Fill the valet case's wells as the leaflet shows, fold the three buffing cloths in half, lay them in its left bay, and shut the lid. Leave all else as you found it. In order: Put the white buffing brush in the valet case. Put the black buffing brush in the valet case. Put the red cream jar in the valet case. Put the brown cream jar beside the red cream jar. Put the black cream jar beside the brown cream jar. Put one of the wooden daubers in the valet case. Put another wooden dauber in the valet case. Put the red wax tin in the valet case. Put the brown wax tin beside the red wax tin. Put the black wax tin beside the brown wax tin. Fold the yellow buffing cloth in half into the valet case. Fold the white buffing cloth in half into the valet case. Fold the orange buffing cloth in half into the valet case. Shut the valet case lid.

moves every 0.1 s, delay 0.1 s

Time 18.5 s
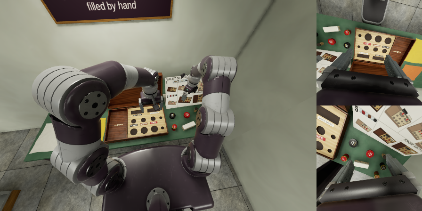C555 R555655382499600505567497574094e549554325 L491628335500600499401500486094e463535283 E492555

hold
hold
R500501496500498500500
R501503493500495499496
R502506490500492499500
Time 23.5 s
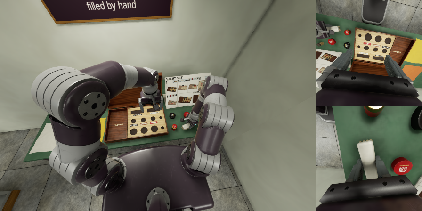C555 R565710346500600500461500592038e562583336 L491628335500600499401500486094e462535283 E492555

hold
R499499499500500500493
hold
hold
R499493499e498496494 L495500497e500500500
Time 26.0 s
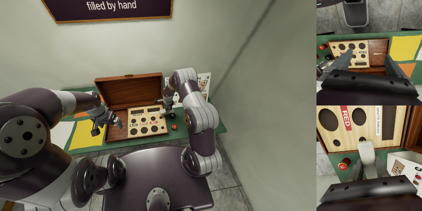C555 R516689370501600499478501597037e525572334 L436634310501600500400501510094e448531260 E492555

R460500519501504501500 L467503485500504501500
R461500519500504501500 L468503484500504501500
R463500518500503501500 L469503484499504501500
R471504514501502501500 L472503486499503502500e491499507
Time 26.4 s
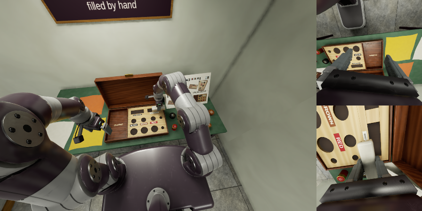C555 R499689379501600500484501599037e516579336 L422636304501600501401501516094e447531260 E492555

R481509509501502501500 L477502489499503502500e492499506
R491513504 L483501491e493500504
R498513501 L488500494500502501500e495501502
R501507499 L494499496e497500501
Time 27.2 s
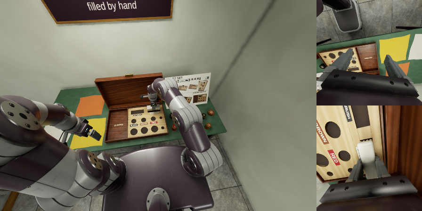C555 R490695383501600500486500599037e511589338 L411638299500600500402500521094e444531263 E492555

hold
R502499499
L501498499
R502499500
hold
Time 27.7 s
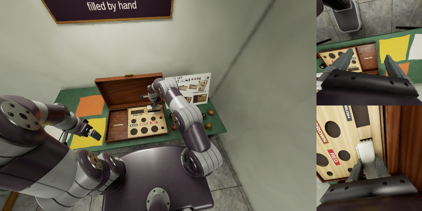C555 R490695383501600500486500599037e511589338 L411638299500600500402500521094e444531262 E492555

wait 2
R501500499
R500502499
R500504499
R501505500500500501500
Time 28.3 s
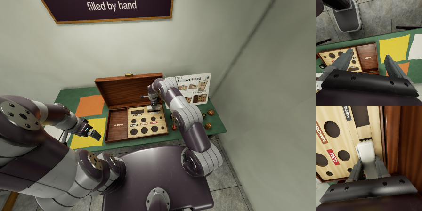C555 R490696383501600500486500599037e511589338 L411638299500600500402500521094e444531262 E492555

R501505499
R501505499
R501504499
R501504499
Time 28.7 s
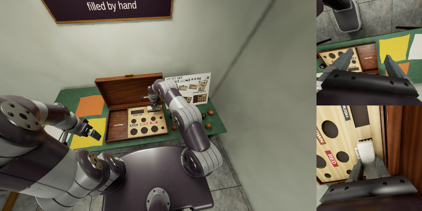C555 R490698383500600500486500599037e511591339 L411638299500600500402500521094e444531262 E492555

R501504499
R500504499
R500504500
R501505500
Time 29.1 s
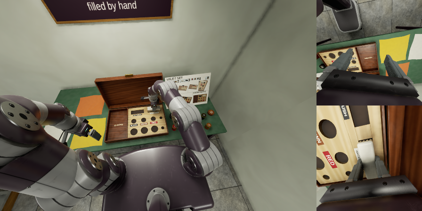C555 R490701383500600500486500599037e511593339 L411638299500600500402500521094e444531262 E492555

R501505499
R501504499
R501504499
R501505499
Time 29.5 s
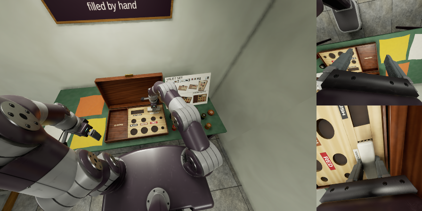C555 R490703383500600500486500599037e511595340 L411638299500600500402500521094e444531262 E492555

R501499499
hold
hold
hold
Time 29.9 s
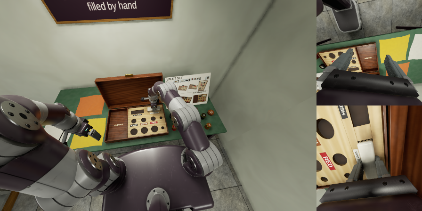C555 R490703384500600500486500599037e511595340 L411638299500600500402500521094e444531263 E492555

hold
hold
R501499499500500500519
hold
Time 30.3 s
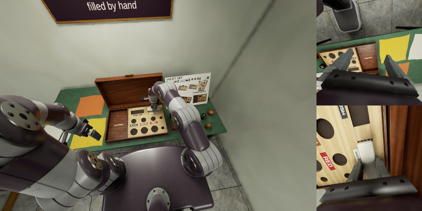C555 R490703383500600500486500599037e511595340 L411638299500600500402500521094e444531262 E492555

hold
hold
R500498499
R500493499
R501487499
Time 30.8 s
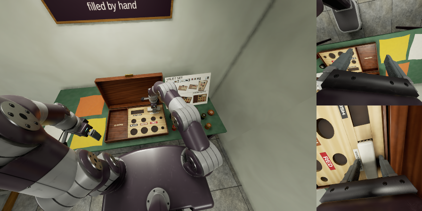C555 R490703383500600500486500599056e511595339 L411638299500600500402500521094e444531262 E492555

R501480499
R501473499
R504468498500497500500
R508467497500494499500
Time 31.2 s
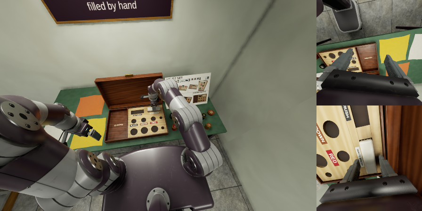C555 R490697383500600500486500599056e511588338 L411638299500600500402500521094e444531262 E492555

R514472494501489499500
R518477492501485499500
R520480492501483499500
R520480492501482499500
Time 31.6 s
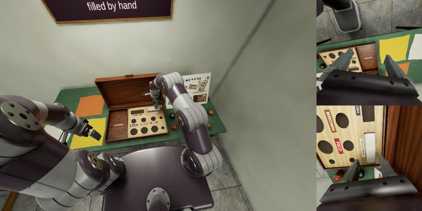C555 R495683381500600502472499596056e515577335 L411638299500600500402500521094e444531262 E492555

R521481491501482499500
R521481491501482498500
R521481492501482498500
R520481492501482499500
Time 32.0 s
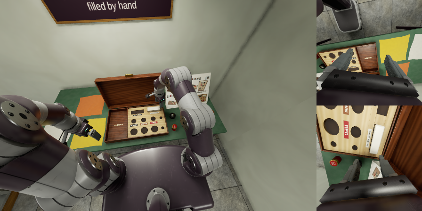C555 R504675378501600504448497585056e520567331 L411638299500600500402500521094e444531262 E492555

R520481492501482499500
R521481492501483498500
R521481492501483498500
R520481491501482499503
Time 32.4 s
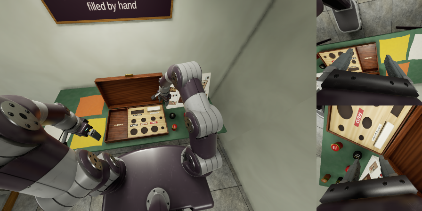C555 R512668375501600506427497568056e525559326 L411638299500600500402500521094e444531263 E492555

R520481491501482499500
R520481492501482499500
R520481492501483498500
R520481491501483498500
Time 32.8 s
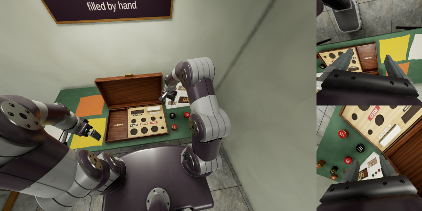C555 R520660372500600508412496547059e531552320 L411638299500600500402500521094e444531263 E492555

R520481491501482499500
R520481491501482499500
R520481492502483499500
R520481492502483498500
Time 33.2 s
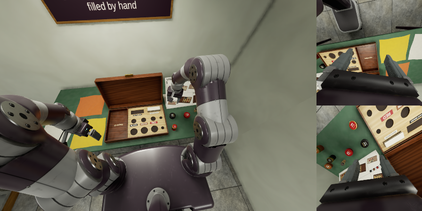C555 R528652369499599510403497522059e536546314 L411638299500600500402500521094e444531263 E492555

R520481492501482498500
R520481491501482498500
R520481491501482499500
R519481491501483499500
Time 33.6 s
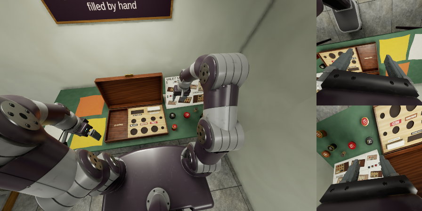C555 R536644366498599512400498496059e541541306 L411638299500600500402500521094e444531263 E492555

R517483493501485499500
R515486494501487499500
R511489495500490499500
R508492496500493499500
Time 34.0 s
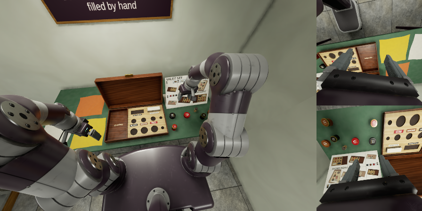C555 R544637363495599513403499474059e544538300 L411638299500600500402500521094e444531263 E492555

R504496498500496499500
hold
hold
hold
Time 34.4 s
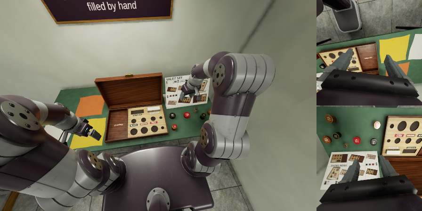C555 R546635362495599513406500467059e545537299 L411638299500600500402500521094e444531263 E492555

hold
B501499501
B506494504
B514486508
B522478513
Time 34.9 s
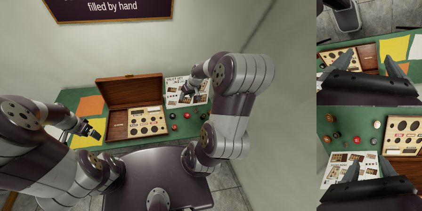C555 R546635363496599513406500467059e545537299 L411638300500600500402500521094e444531264 E492555

B530471518
B536465522
B541460525
B545456527
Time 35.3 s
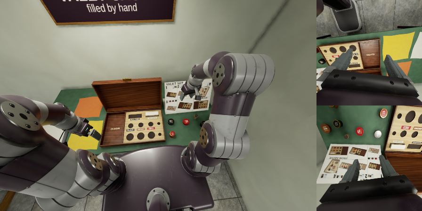C555 R546635362496599513405500467059e543537297 L411638299500600500402500521094e442531261 E492555

R500499500 B548453529
B550452530
B550453530
B548454528
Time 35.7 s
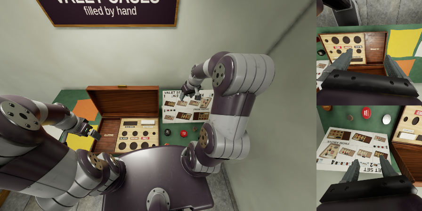C555 R546635362496599513406500467059e543537295 L411638299500600500402500521094e441531261 E492555

B545456527
B541460525
B536466522
B529472517
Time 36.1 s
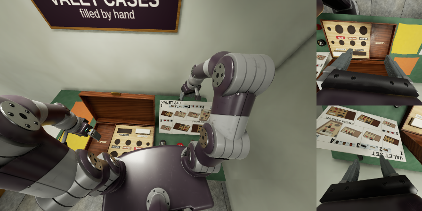C555 R545635362495599513406500467059e543537295 L410638299500600500402500521094e441531260 E492555

B522478513
B514486509
B506494504
hold
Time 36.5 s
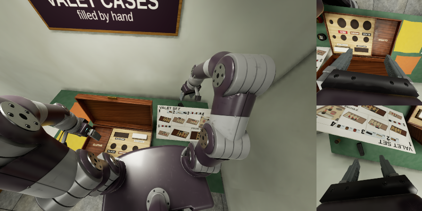C555 R545635361495599513406500467059e543537296 L410638298500600500402500521094e443531261 E492555

hold
hold
hold
hold
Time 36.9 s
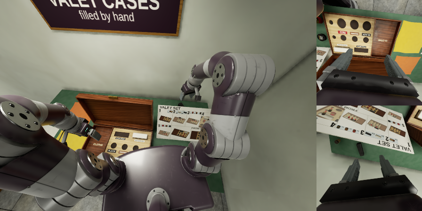C555 R546635362496599513405500467059e545537299 L411638299500600500402500521094e444531263 E492555

hold
hold
hold
R502501503
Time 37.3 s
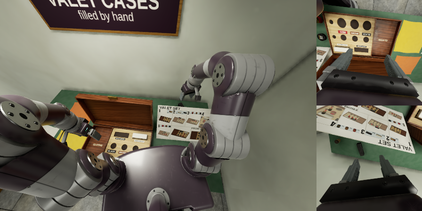C555 R546635362496599513406500467059e545537299 L411638299500600500402500521094e444531263 E492555

R504504510501500500500
R507507517
R509509522502500501500
R511511527
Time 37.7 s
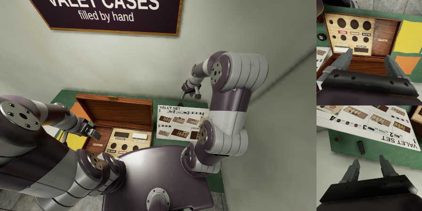C555 R548637368495599514406500467059e545538303 L411638299500600500402500521094e444531263 E492555

R513512531503500501500
R513514534
R513515534503501500500
R512517530503501500500
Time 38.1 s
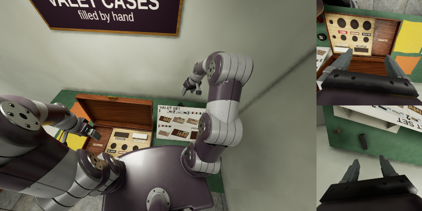C555 R552642379494599516406499467059e548545314 L411638299500600500402500521094e444531263 E492555

R510520525
R508526518498500499500
R506531511494500498500
R504535505492500497500
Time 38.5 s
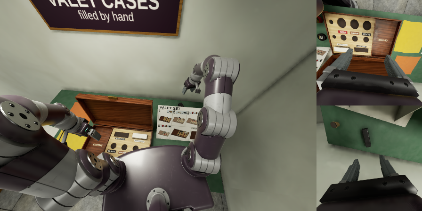C555 R557653391494599515405499468059e551554325 L411638299500600500402500521094e444531263 E492555

R502538501492500496500
R501539499492500496500
R501539498493500497500
R501539498
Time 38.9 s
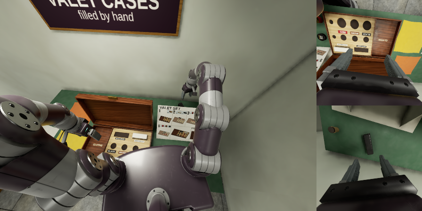C555 R558670391499600502405500468059e551567335 L411638299500600500402500521094e444531262 E492555

R501539499
R500539500
R500538499500500500500
R500533499
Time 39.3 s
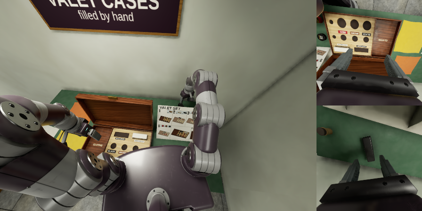C555 R558687391500600500405500468059e552579341 L411638299500600500402500521094e444531262 E492555

R500527499
R500520500
R500514500
R500507499
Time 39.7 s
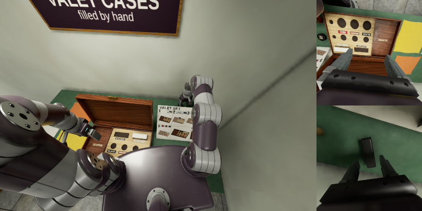C555 R558698391500600499405500468059e552589344 L411638299500600500402500521094e444531262 E492555

hold
hold
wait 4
R499499499
hold
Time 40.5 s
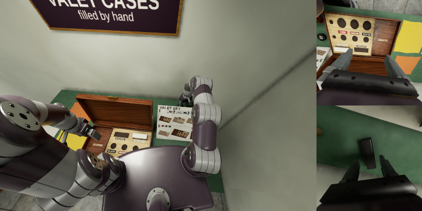C555 R558699391500600500405500468059e552590344 L411638299500600500402500521094e444531262 E492555

hold
hold
R500502499
R501506499
R501512499
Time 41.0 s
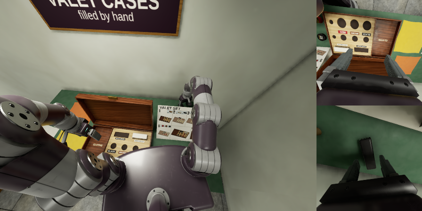C555 R558700391500600500405500468059e552590344 L411638299500600500402500521094e444531262 E492555

R501515499
R500517499500499500500
R501516499
R501513499501499500500
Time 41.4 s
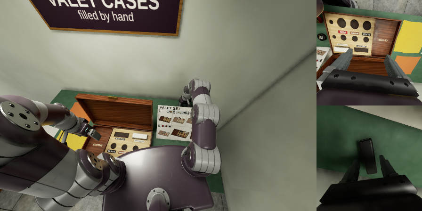C555 R558707391500600499406500467059e552596345 L411638299500600500402500521094e444531262 E492555

R500509499
R500504499
hold
hold
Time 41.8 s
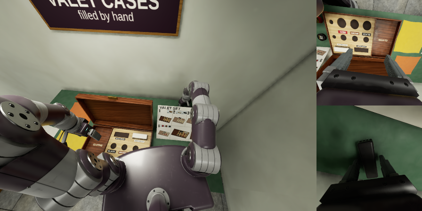C555 R558710391500600500406500466059e553599346 L411638299500600500402500521094e444531262 E492555

R500499499500500500493
hold
R500499499500500500493
hold
R500499499500500500493
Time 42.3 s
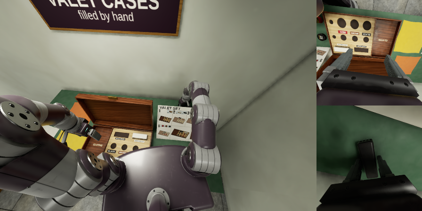C555 R558710391500600500406500466047e553599346 L411638299500600500402500521094e444531262 E492555

hold
R500499499500500500493
hold
R500499499500500500493
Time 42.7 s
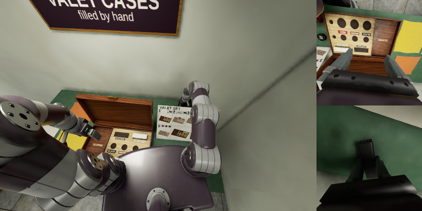C555 R558710391500600500406500466037e553600346 L411638299500600500402500521094e444531262 E492555

hold
hold
R500499499500500500504
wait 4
R500493499
R500487499
R500480499
R500473499
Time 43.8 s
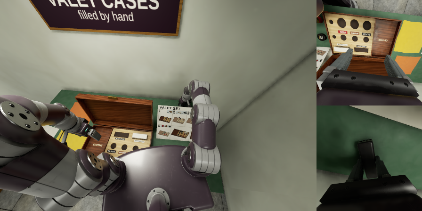C555 R558708391500600500406500466037e553597346 L411638299500600500402500521094e444531262 E492555

R499466499
R499461499
R500459499
R500459499500500500500
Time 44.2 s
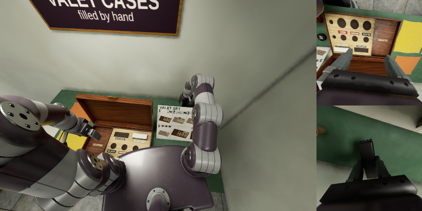C555 R558693391500600500406500466037e552586343 L411638299500600500402500521094e444531262 E492555

R500459499
R500459499
R499459499502500500500
R499459498504500501500
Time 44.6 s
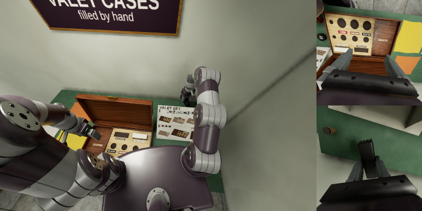C555 R558676391500600501406500466037e552574339 L411638299500600500402500521094e444531262 E492555

R498458498506500503500
R498458498508500503500
R498459498509500503500
R497460497508500503500
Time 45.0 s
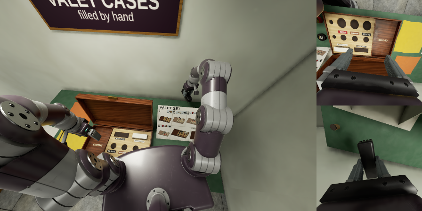C555 R557659391497599511406501467037e551561330 L411638299500600500402500521094e444531262 E492555

R496461494507500503500
R495462491506500503500
R494463486
R493465482
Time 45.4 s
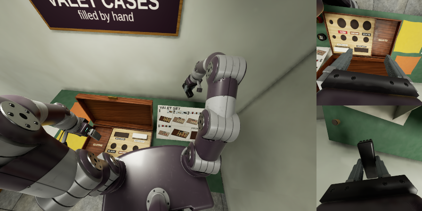C555 R556643388493597522406500467037e551550319 L411638299500600500402500521094e444531262 E492555

R493470481
R494476483
R495482487
R496487491
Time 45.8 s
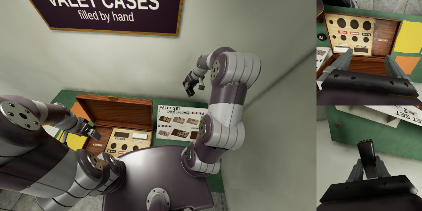C555 R553631382493597522406500467037e549542309 L411638299500600500402500521094e444531263 E492555

hold
R500497498
R500499499
hold
hold
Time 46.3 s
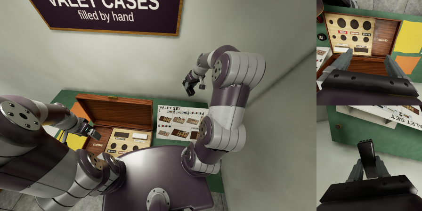C555 R552629380493597521406500467037e548540306 L411638299500600500402500521094e444531263 E492555

B496504497
B489511493
B480519488
B472527483
